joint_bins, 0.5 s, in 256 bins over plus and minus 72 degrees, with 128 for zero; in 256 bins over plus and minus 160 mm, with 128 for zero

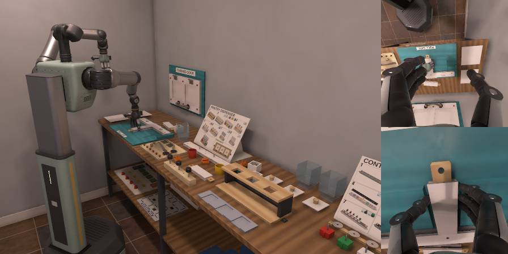R joints 85 -2 -125 52 -57 15 91, 630 -38 855, 3 1 -100, 52 86 2, 58, tips 0 -39 144, 23 36 146, 0 37 147, -23 39 147. L joints 141 17 -134 82 -75 51 13, 576 187 1286, -1 -1 -100, 64 77 -1, 87, tips 0 56 146, 23 -48 147, 0 -48 147, -23 -48 147. Torso joints 829. Base. Camera -1187 -1414 1619, 85 42 -32, 44 -90 0

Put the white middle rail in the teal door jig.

128 128 128 129 128 128 128 158 128 123 128 128 125 128 128 127 128 128 128 128 128 128 128 128 128 128 128 104 128 118 128 128 141 128 128 141 128 128 141 128 128 128 128 128
